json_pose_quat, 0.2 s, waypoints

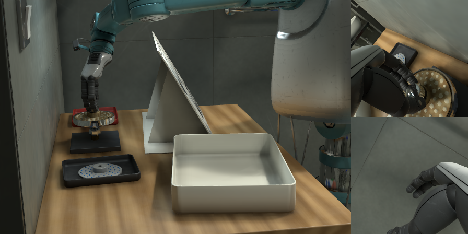R 402 -229 50, 54 1 -84, 78 -38 50, 70, tips 15 4 125, 21 89 125, 4 90 125. L 414 542 111, 0 0 -100, 67 -74 0, 23, tips 17 -28 124, 21 -66 126, 4 -65 125. Base. Camera -837 1308 465, 74 -62 -26, -65 -76 -2
{"right": {"position": [0.402, -0.229, 0.050], "rotation": [0.152, 0.796, 0.535, 0.239], "gripper": 0.070, "thumb": [0.015, 0.004, 0.125], "index": [0.021, 0.089, 0.125], "middle": [0.004, 0.090, 0.125]}, "left": {"position": [0.414, 0.542, 0.111], "rotation": [0.000, -0.933, -0.359, 0.001], "gripper": 0.023, "thumb": [0.017, -0.028, 0.124], "index": [0.021, -0.066, 0.126], "middle": [0.004, -0.065, 0.125]}, "base": [0.000, 0.000, 0.000]}

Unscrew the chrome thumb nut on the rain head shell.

{"right": {"position": [0.401, -0.229, 0.050], "rotation": [0.153, 0.795, 0.534, 0.242], "thumb": [0.015, 0.004, 0.124]}, "left": {"rotation": [-0.002, -0.999, -0.054, -0.001], "gripper": 0.030, "thumb": [0.016, -0.024, 0.124], "index": [0.021, -0.070, 0.126], "middle": [0.004, -0.070, 0.125]}, "base": [0.001, 0.000, 0.000]}
